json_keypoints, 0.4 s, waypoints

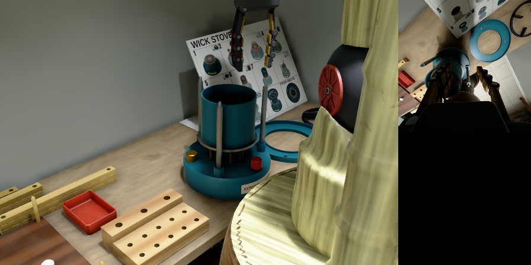R 425 -360 267, 0 1 -100, -60 -80 -1, 63. Camera -80 435 564, 57 -68 -46, -77 -64 -1
{"arm": {"points": [425.7, -361.2, 386.9, 450.2, -326.7, 267.3, 400.4, -392.5, 266.6]}}

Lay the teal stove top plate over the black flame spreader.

{"arm": {"points": [441.1, -424.9, 313.9, 466.0, -392.0, 193.9, 415.9, -457.6, 193.9]}}
